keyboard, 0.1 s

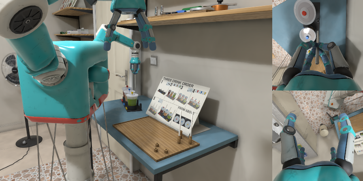R -19 22 531, 0 100 0, 62 0 78, 126, tips 0 -73 123, 72 0 123, 0 72 123, -72 0 123. L -6 288 1654, 1 100 0, 53 0 85, 0, tips 0 7 121, 8 0 121, 0 -7 122, -6 0 121. Base. Camera 549, 0 25 97, 100 0 0

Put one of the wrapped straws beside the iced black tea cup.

L> a1 f14 w6 x1
